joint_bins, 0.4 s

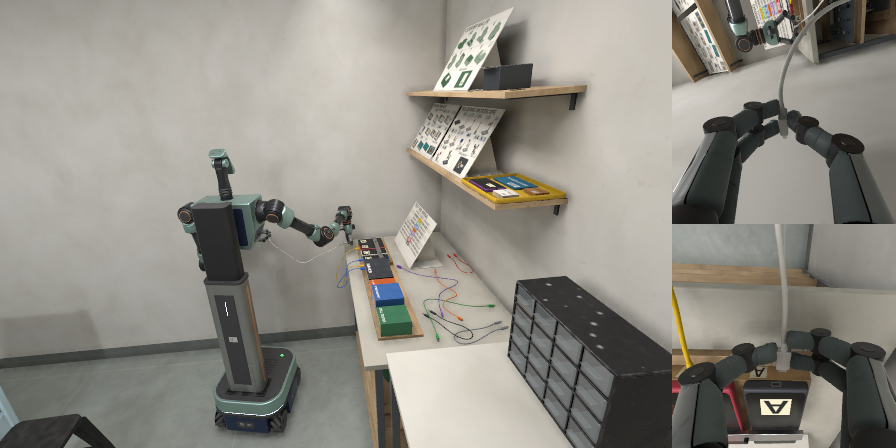R joints 27 41 71 31 -98 -30, 525 -557 857, 5 -11 -99, 96 29 2, 5, tips 0 -13 129, 12 8 130, -12 11 131. L joints 2 -4 95 85 -73 -101, 497 -12 942, 29 -96 2, 30 7 -95, 2, tips 0 10 146, 12 -10 147, -12 -9 147. Torso joints 701. Base. Camera -1553 -856 1800, 92 17 -35, 15 -99 -8

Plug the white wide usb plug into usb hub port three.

126 127 127 112 134 123 0 128 128 128 128 128 128 128 128 128 128 128 128 128 128 128 0 128 128 128 128 128 128 128 128 128 128 128 128 128
